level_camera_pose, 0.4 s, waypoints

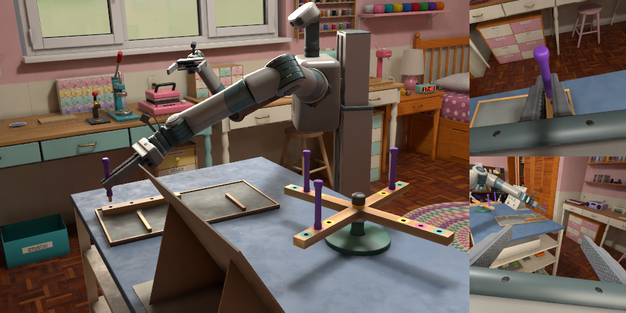R -245 256 2204, -16 10 -98, -98 5 17, 128. L -376 449 1254, -79 50 -36, -41 0 91, 12. Base. Camera 548, -1 29 96, 100 4 0
R439564801484510402402505517128 L406612564421550464459500591012 B500500500

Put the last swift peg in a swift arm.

L440595550436550441432500573000
